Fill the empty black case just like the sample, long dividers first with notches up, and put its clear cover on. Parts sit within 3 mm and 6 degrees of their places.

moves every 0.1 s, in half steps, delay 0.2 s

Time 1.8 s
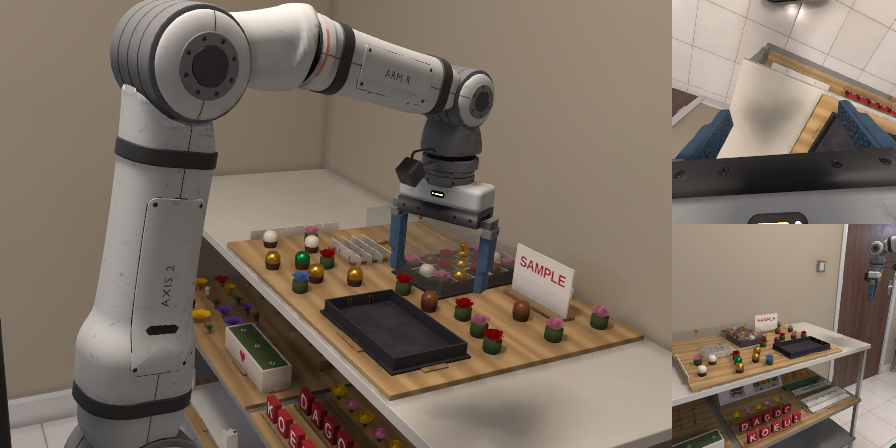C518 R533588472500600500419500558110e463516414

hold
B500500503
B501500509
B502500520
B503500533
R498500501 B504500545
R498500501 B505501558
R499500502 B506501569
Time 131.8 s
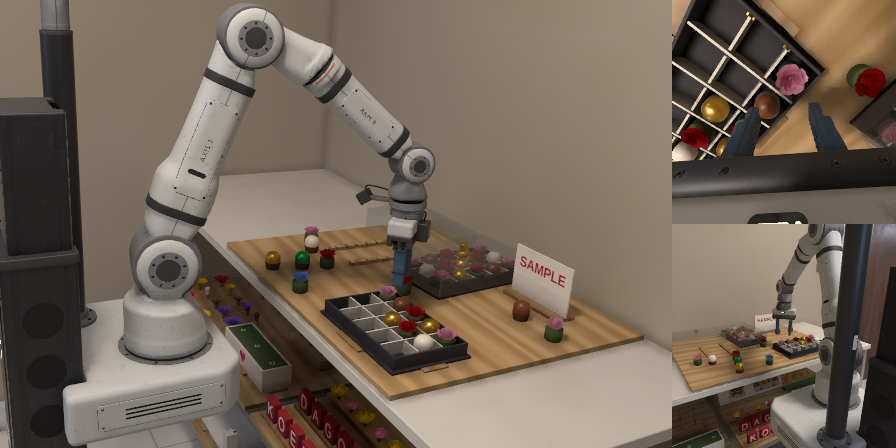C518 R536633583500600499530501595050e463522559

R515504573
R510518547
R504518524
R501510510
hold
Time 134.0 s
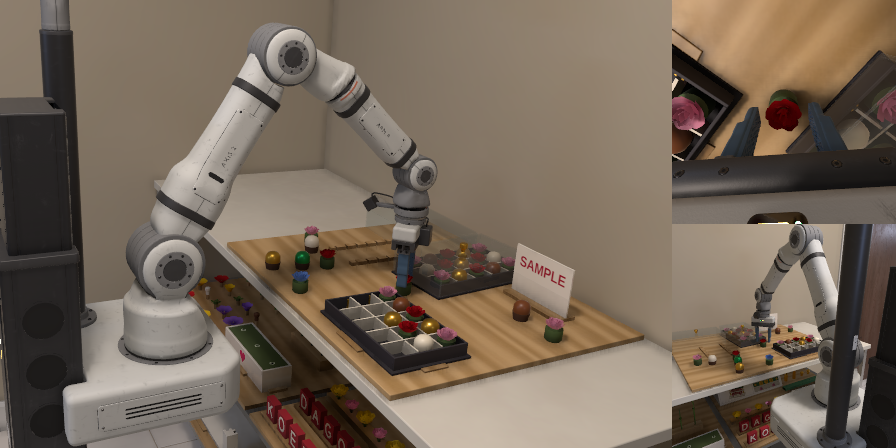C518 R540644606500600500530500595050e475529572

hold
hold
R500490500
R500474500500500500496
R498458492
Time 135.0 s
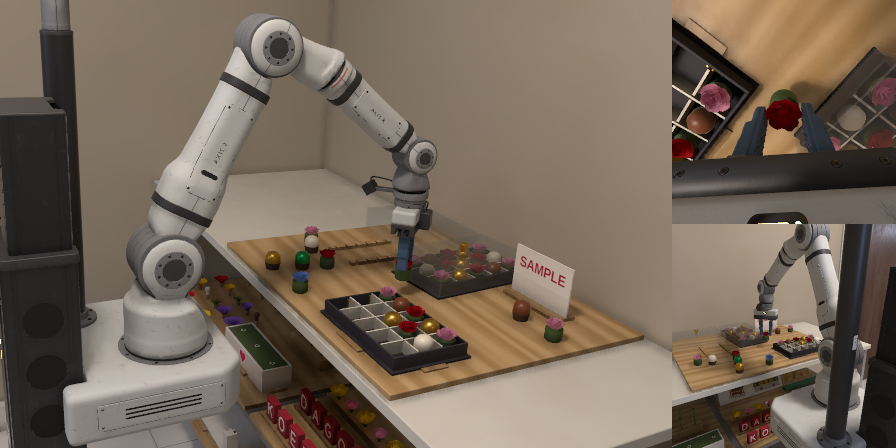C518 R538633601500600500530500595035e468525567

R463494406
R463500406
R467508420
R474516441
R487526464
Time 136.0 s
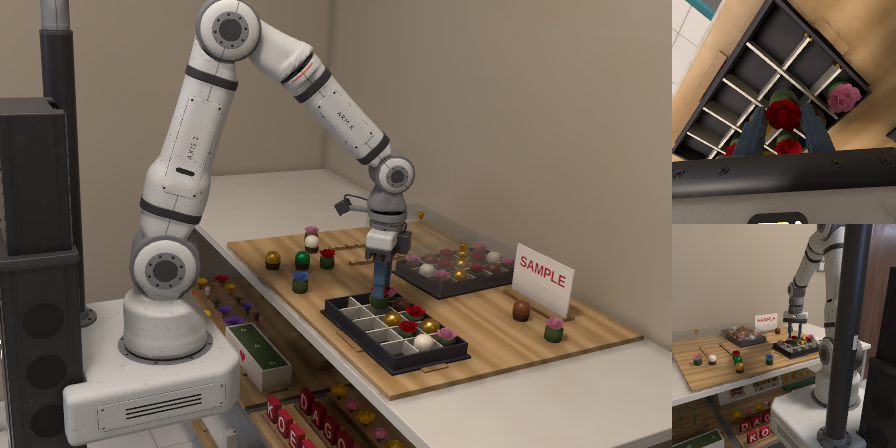C518 R525637569500600500530500595035e455519553

R500520500
hold
hold
hold
hold
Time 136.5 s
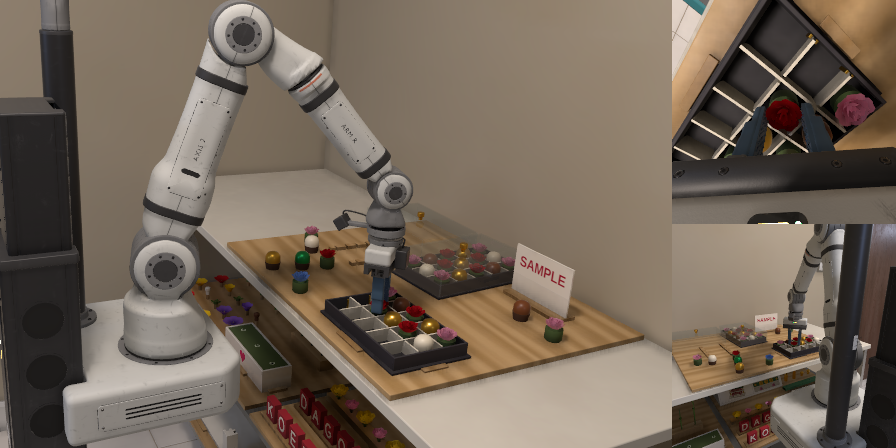C518 R525643568500600500530500595035e459520554

R500500500500500500515
hold
hold
hold
R500496500
R500482500
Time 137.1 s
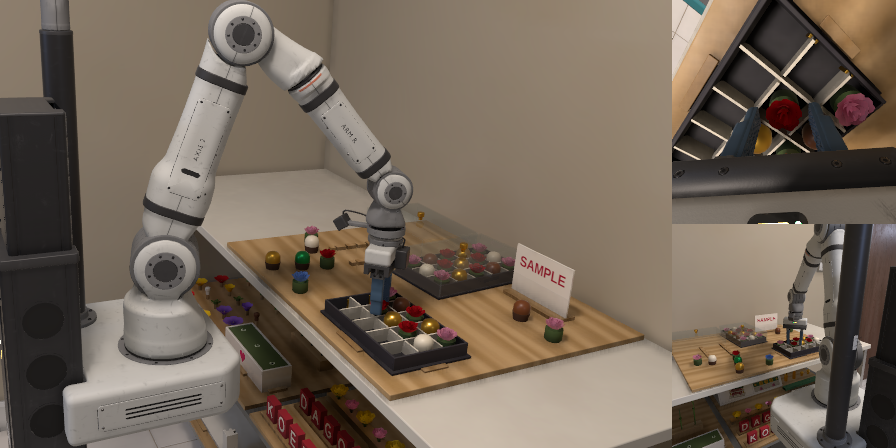C518 R525643569500600500530500595050e459520554

R499468502
R494468516
R486476535500502500500
R476486560500506500500
R469490580500508500500
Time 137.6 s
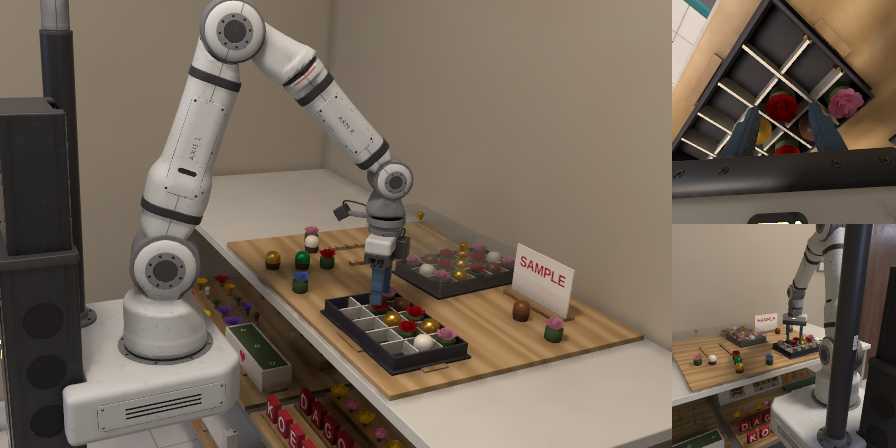C518 R524637570500600500530500595050e455519554

R464492594500508500500
R463494598501508502500
R462494601502508501500
R462494603502508499500
R462494601502508499500
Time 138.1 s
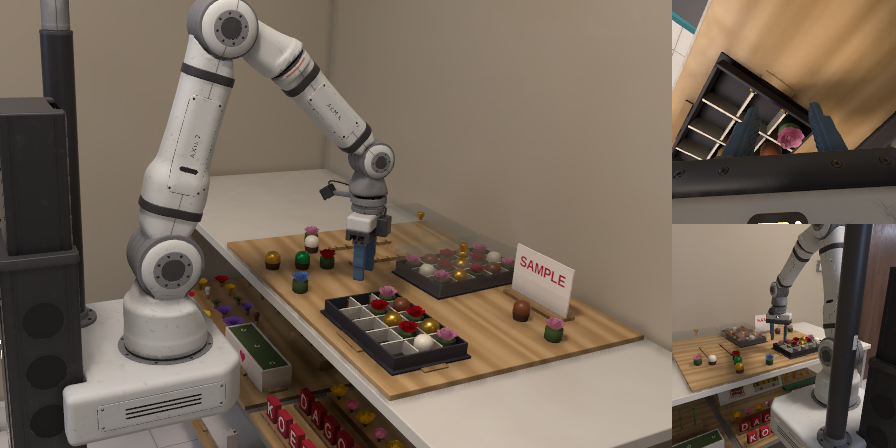C518 R516635591500600499537501593050e451518559

R462494601502508501500
R464494600502508501500
R462494601501508502500
R462494601501508502500
R462494603502508499500
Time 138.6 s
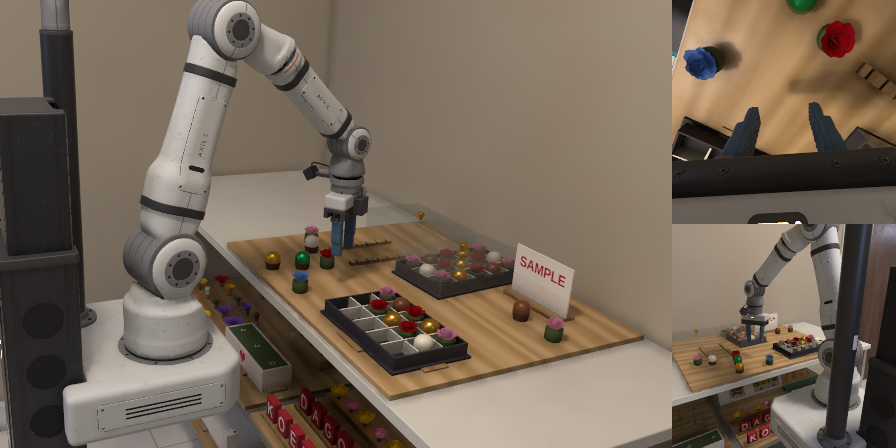C518 R507633618500600500544500590050e451519568

R462494603502508499500
R462494601502508501500
R465498596502508501500
R469504587500508500500
R477516562
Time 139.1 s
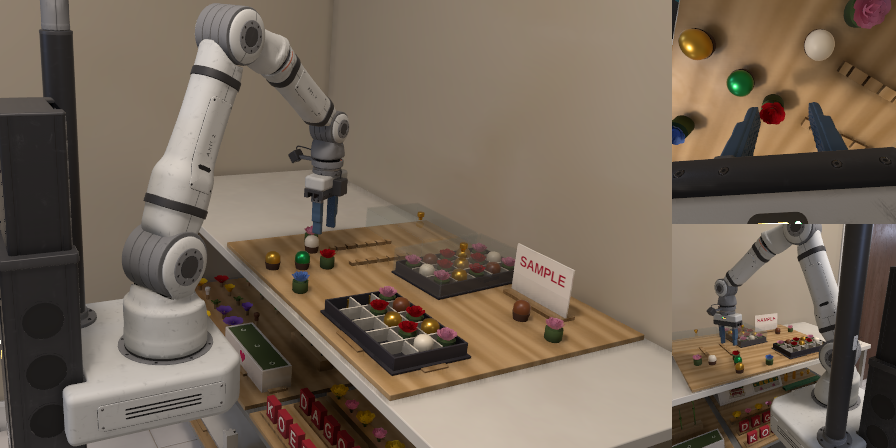C518 R497631646500600500550500586050e452523581

R487524536502502501500
R496516516
hold
R498500501500500500500
hold
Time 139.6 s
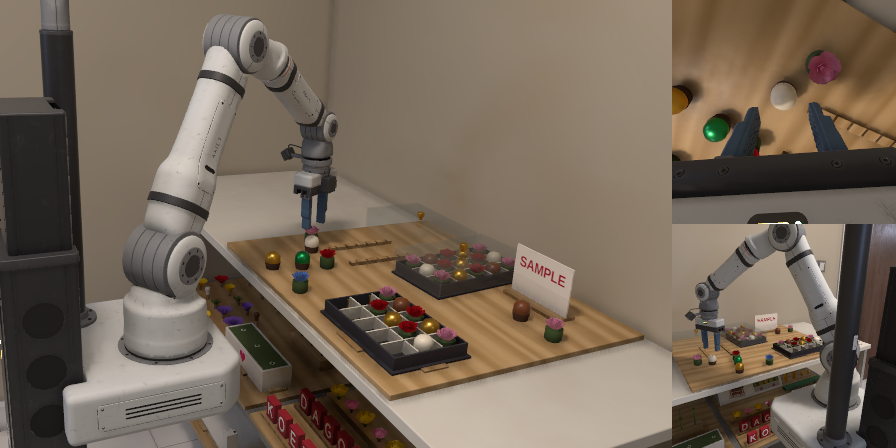C518 R491635660500600500554500584050e453528591

R500500500
hold
R499512498
R499524498
R499532498
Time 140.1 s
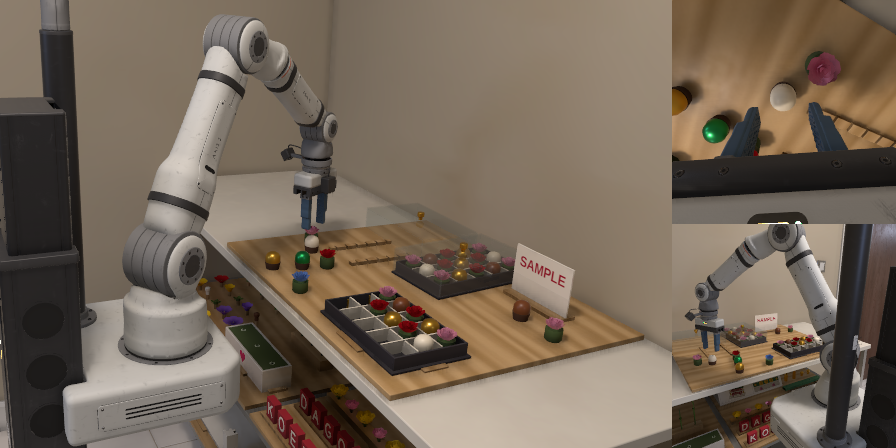C518 R491635660500600500554500584050e453528591

R499534498
R500530500
R500522500
hold
R500502500
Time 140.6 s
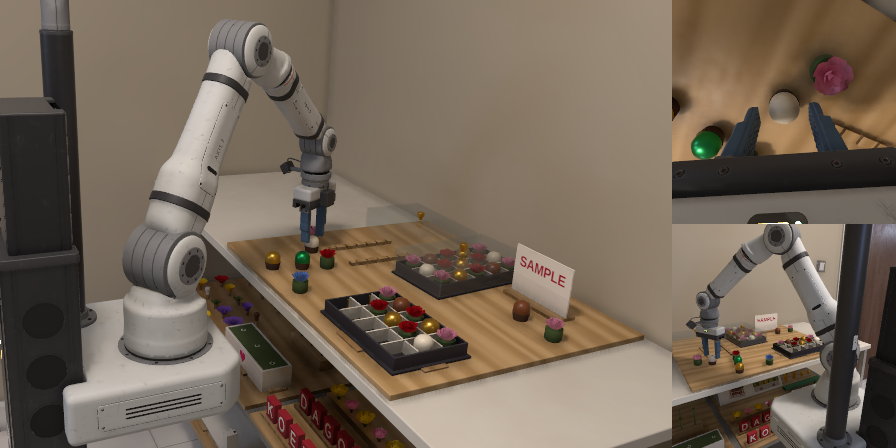C518 R491643660500600500554500584050e455530594

R500500500
hold
R500500500500500500478
hold
hold
hold
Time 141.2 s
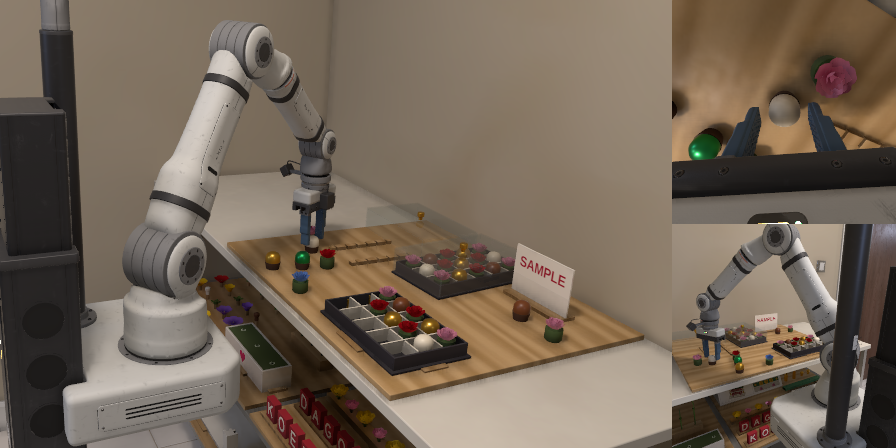C518 R491644660500600500554500584044e455530595

hold
hold
R500496500
R500480500
R500462500
R499452498
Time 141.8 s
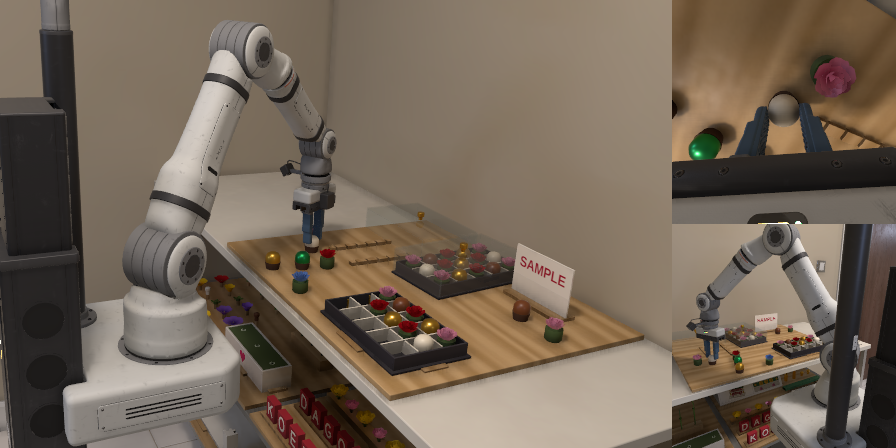C518 R491644660500600500554500584032e455530594

R502452493
R509464471500498500500
R519478446500496500500
R529488420500492500500
R534492407500490500500
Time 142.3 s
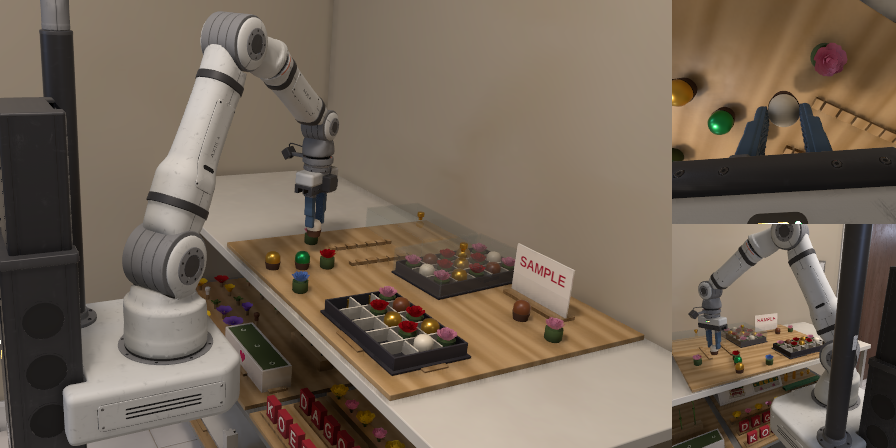C518 R493633656500600500553500585032e453526588

R536494398498490501500
R537496395498492499500
R538498397499492498500
R538496397499490498500
R538496397498490499500
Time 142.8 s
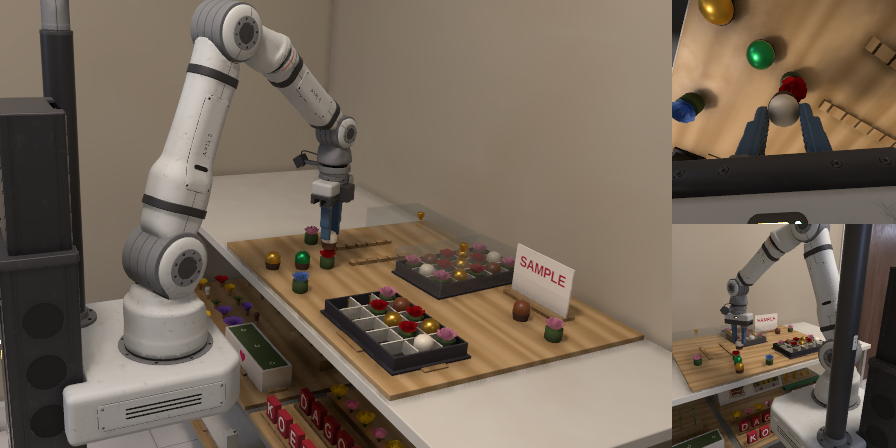C518 R502631630500600501546500589032e451521573

R537498395498490501500
R537498395498490501500
R537496395498490499500
R536498398498490499500
R534498400498492499500
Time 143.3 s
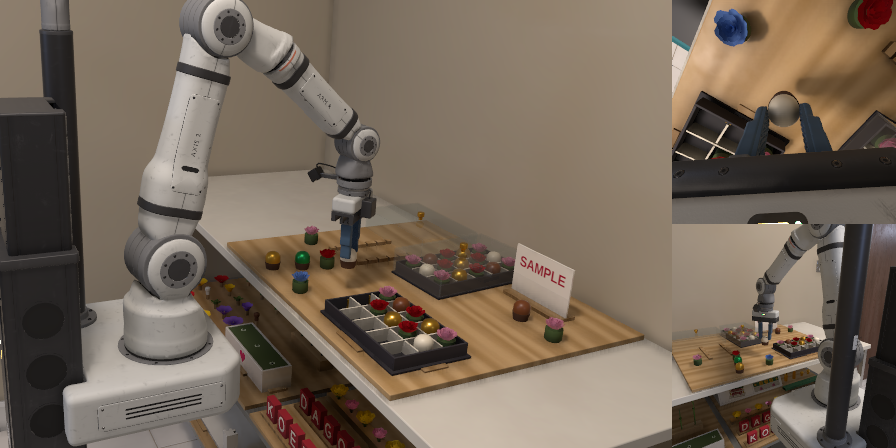C518 R511631602500600501537499593032e449518561

R532504415498492501500
R525512436498494501500
R513526464
R505534486
R501538498
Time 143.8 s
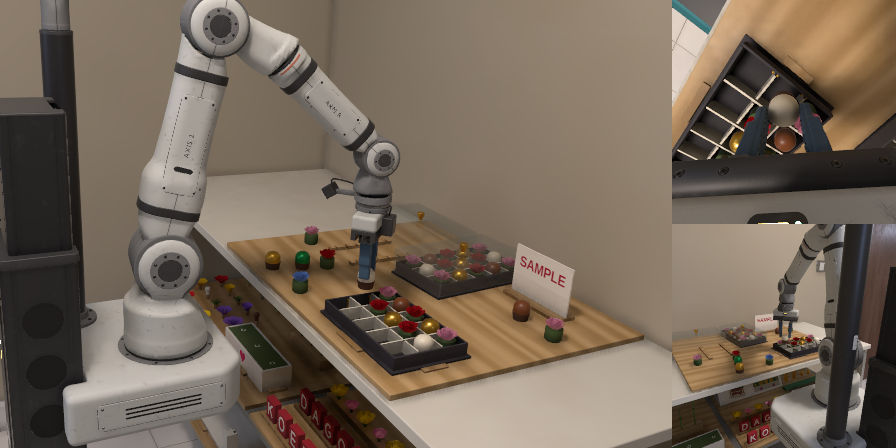C518 R519632580500600500531500595032e449517555

R502536501
R500532500
R498526501
R500514500
hold
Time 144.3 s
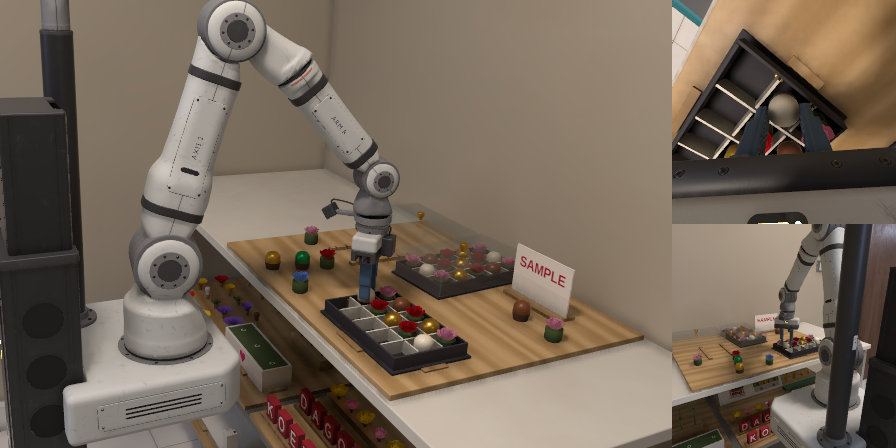C518 R519642579500600500531500595032e455519557

R500500500
hold
R500500500500498500518
hold
hold
hold
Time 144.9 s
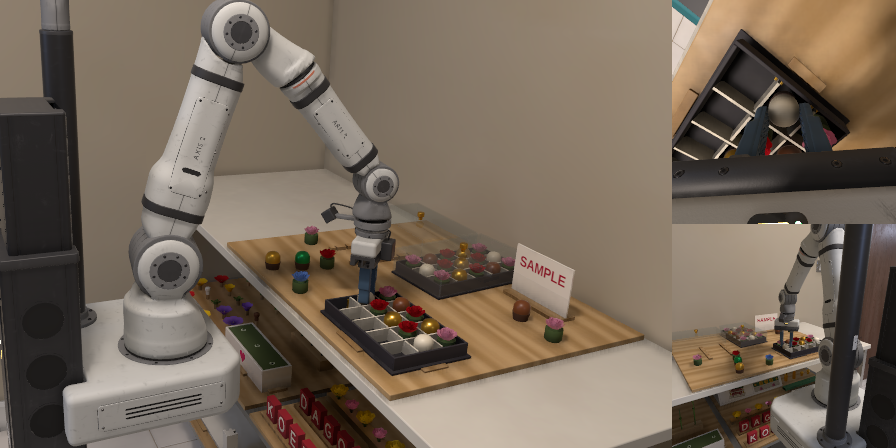C518 R519643579500600500530500595032e457519557

hold
hold
R500496500
R500482500
R504466499
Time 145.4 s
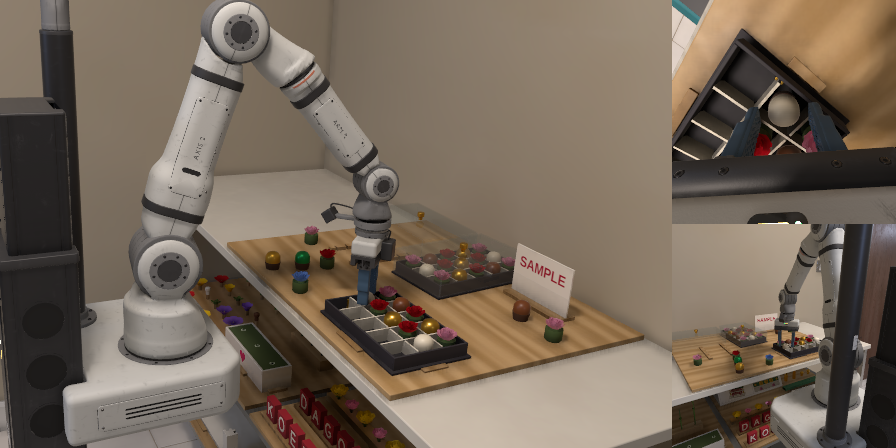C518 R519643579500600500530500595050e457519557

R517466495
R537476492
R567486487
R589492483
R602494480
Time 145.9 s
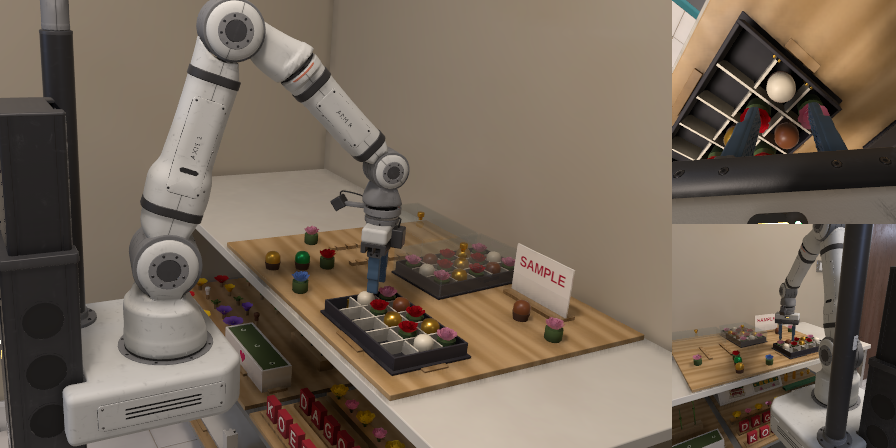C518 R525636578500600500530500595050e455519556

R606492479
R606492479
R606492479
R608492476
R606492477
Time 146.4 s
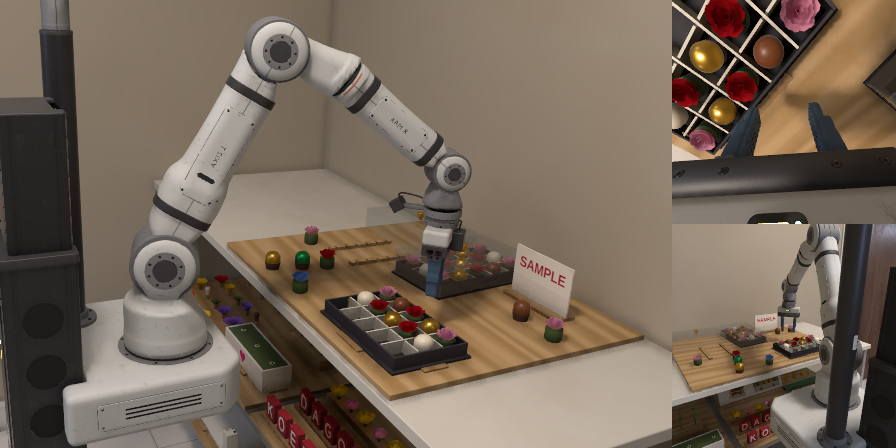C518 R553634572499600500530500595050e474526557

R606494479
R607494481
R608492478
R606492479
R602496480
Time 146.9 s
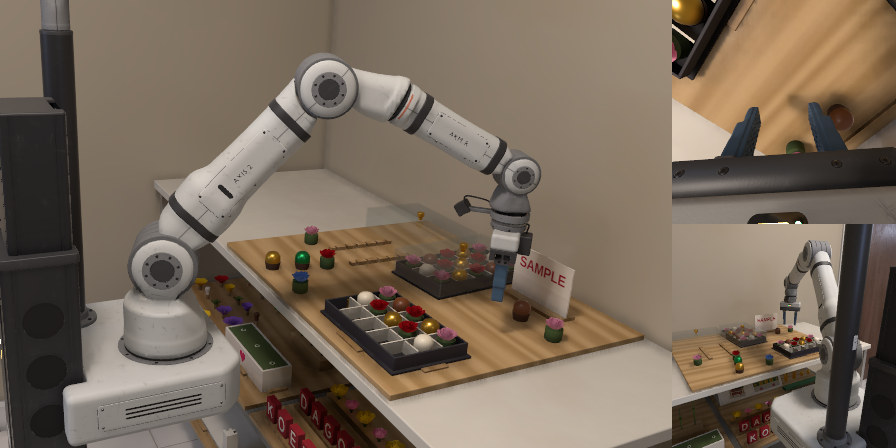C518 R582632566499600500530500595050e494539556

R593502482
R567514487
R539524492
R518516497
hold
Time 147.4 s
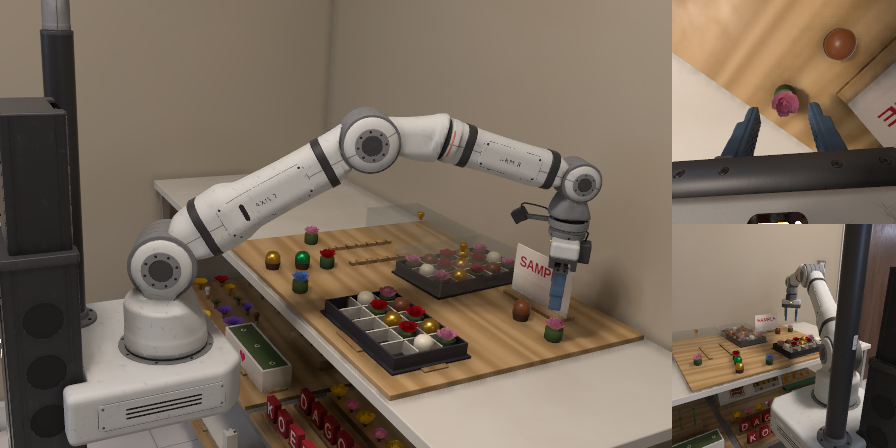C518 R605633561499600500530500595050e513560554

hold
hold
R500512500
R498526501
R498534501
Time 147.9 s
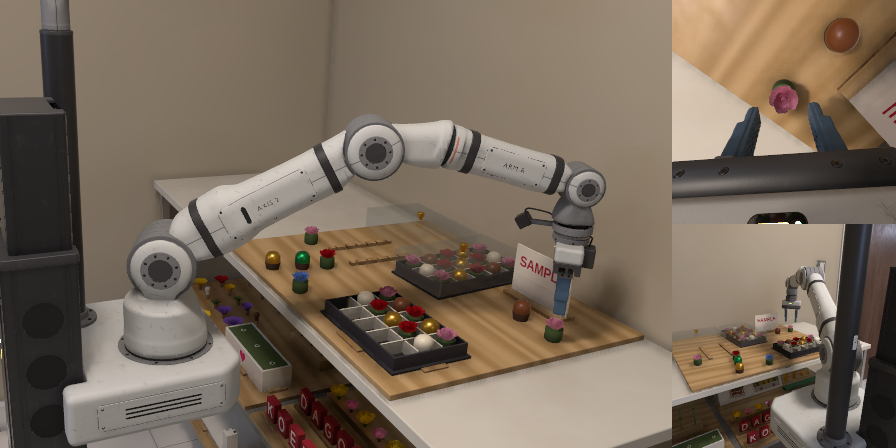C518 R607634561500600500530500595050e515563554

R498534501
R499530498
R500522500
R500510500
hold
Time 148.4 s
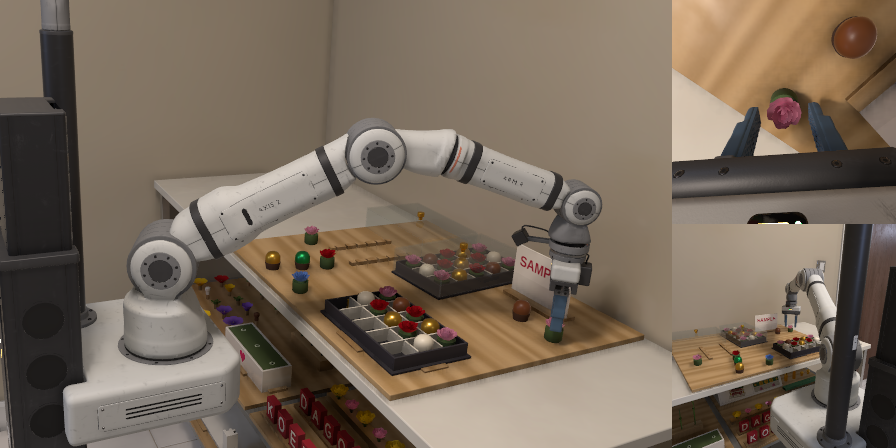C518 R607643561500600500530500595050e516564554

hold
R500500500500500500482
hold
hold
hold
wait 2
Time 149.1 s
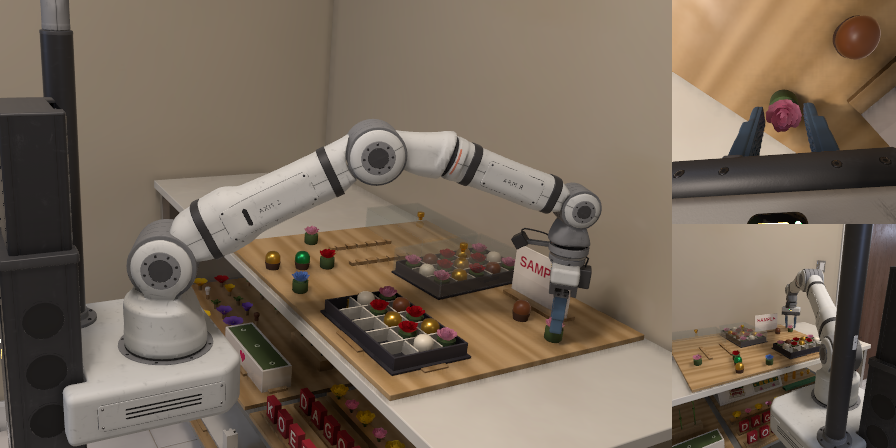C518 R607644561500600500530500595037e516565554

R498488499
R498470499500500500495
R491458496
R477458490
R454460481
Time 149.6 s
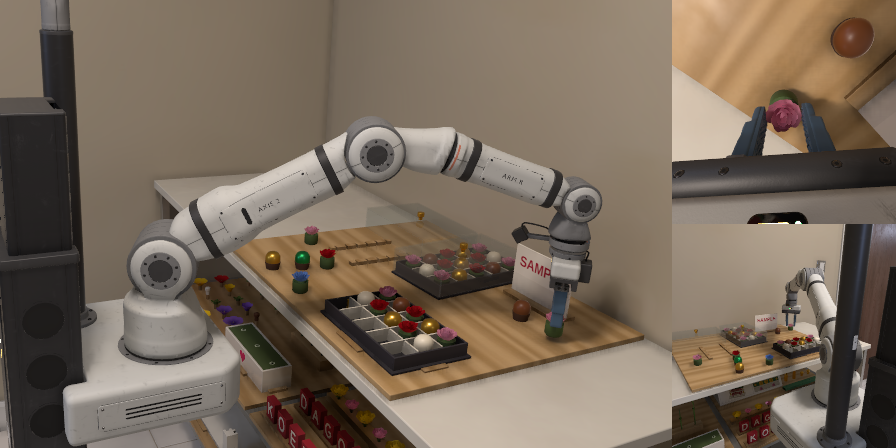C518 R606640561500600500530500595036e516564554

R428462471
R412468463
R405476459
R401484460
R398490458
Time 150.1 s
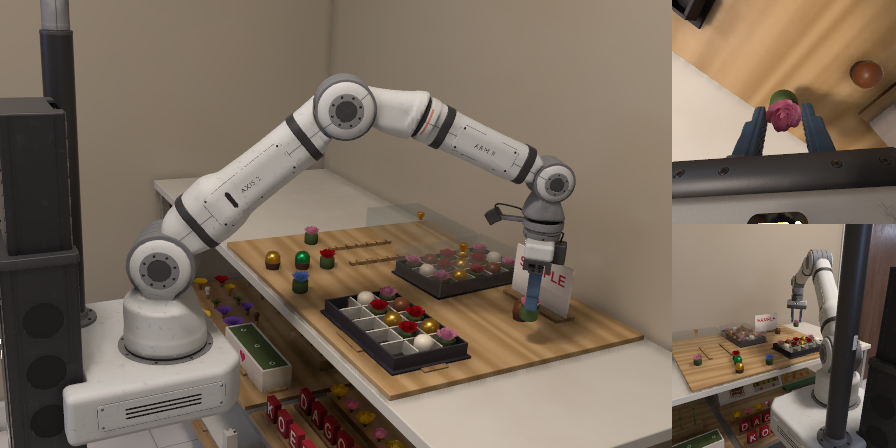C518 R589631554500600500530500595036e502546551

R400494458
R400498458
R400500458
R400500458
R400500458
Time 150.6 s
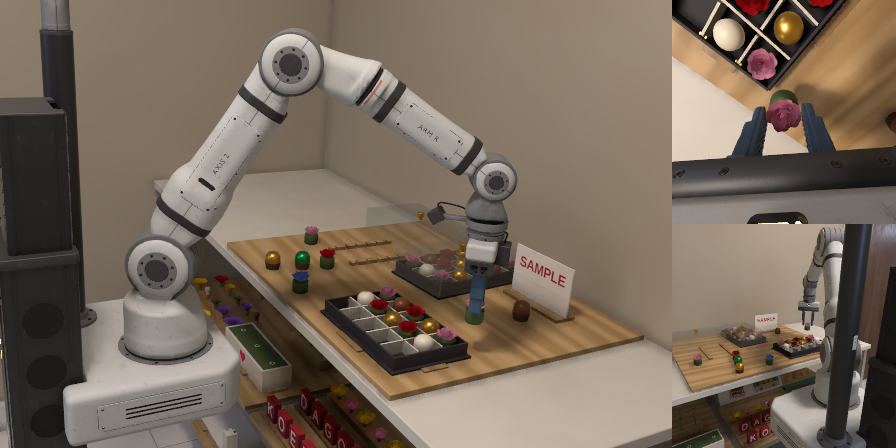C518 R562629543500600500530500595036e481529546

R400502458
R410504463
R426510470
R451522480
R479532491
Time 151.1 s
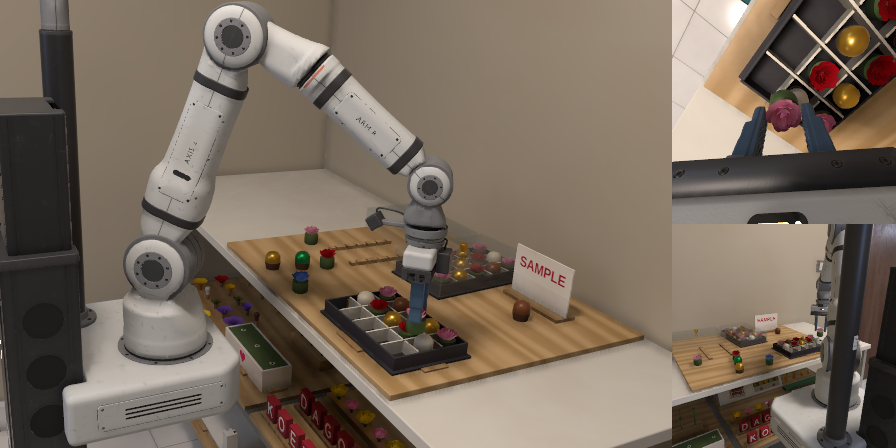C518 R538630533500600500530499595036e461520544

R495536497
R500538500
R500534500
R500530500
R500522500
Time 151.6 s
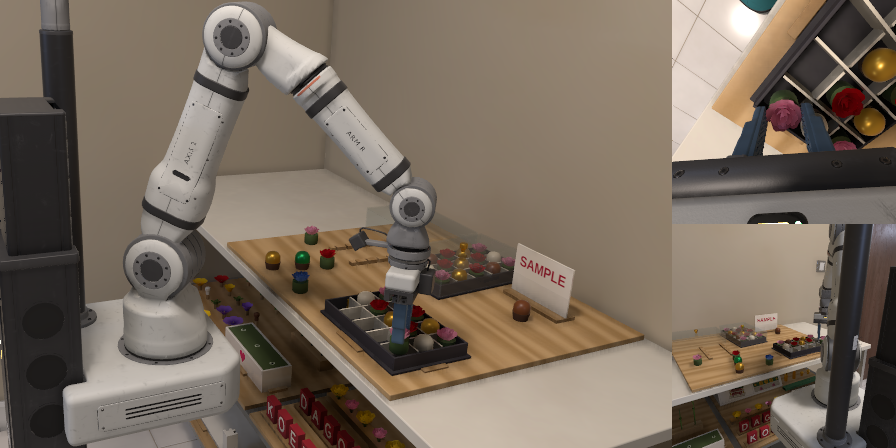C518 R531639530500600500530500595035e461520543

hold
hold
hold
hold
R500500500500500500515
hold
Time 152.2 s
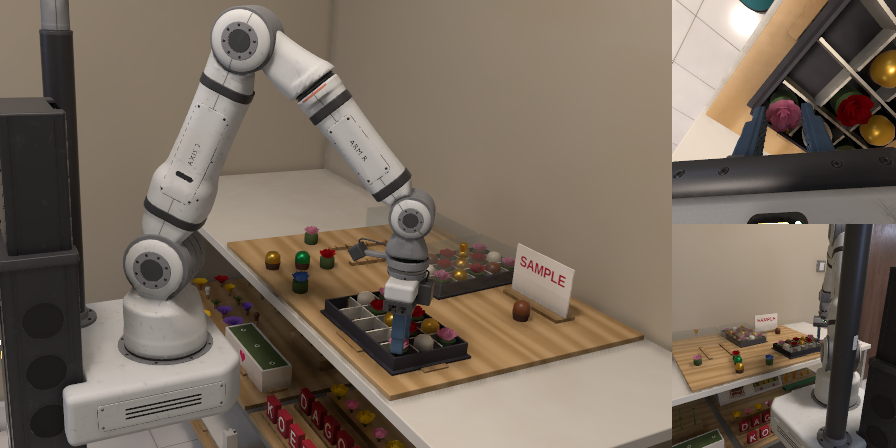C518 R531643531500600500530500595035e464521542

hold
hold
R500496500
R500482500
R502468501
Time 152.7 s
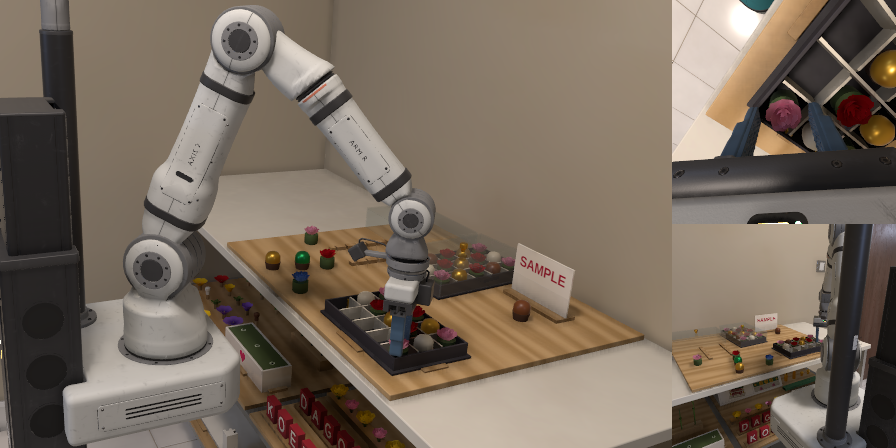C518 R531643531500600500530500595050e464521542

R513468509
R526476522
R547484537
R563490552
R574494562
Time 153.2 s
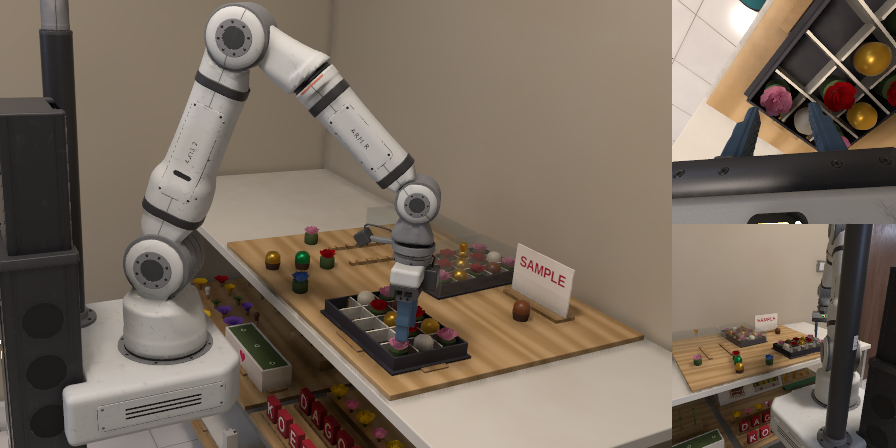C518 R534636533500600500530500595050e462520543

R579494564
R581494566
R581494566
R581494566
R581492564
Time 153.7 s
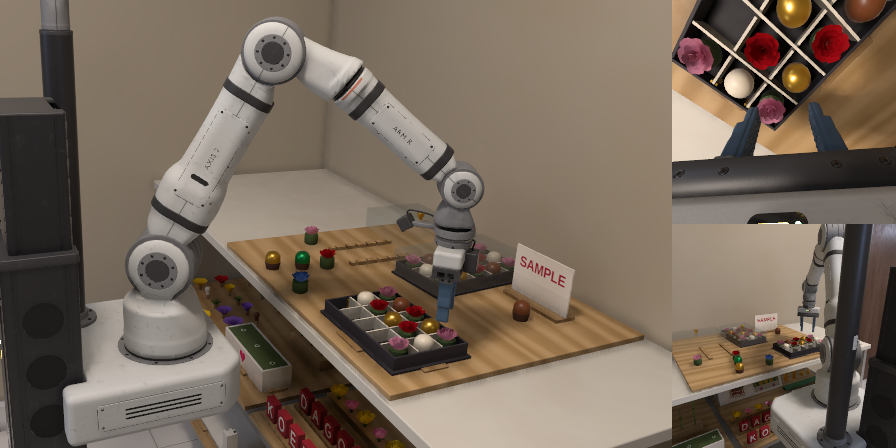C518 R554634549499600500530500595050e475526548

R581492564
R579492566
R579494566
R579494564
R576498561
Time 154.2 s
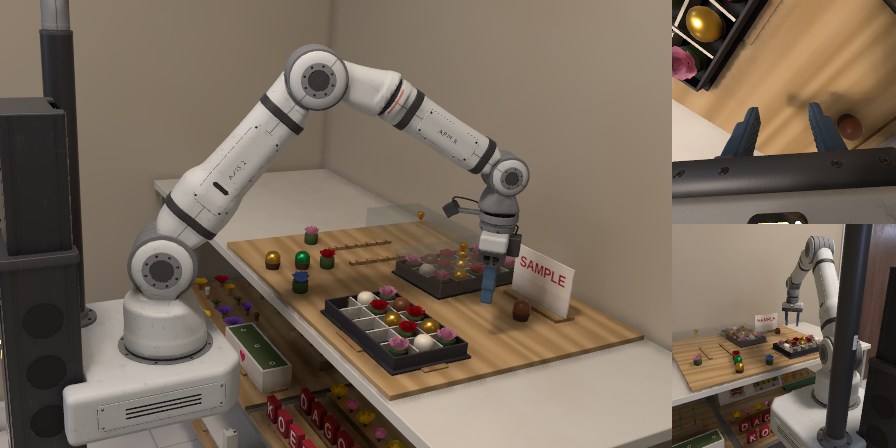C518 R576632566499600500530501595050e492537556

R568504555
R549514539
R528522522
R513516509
hold
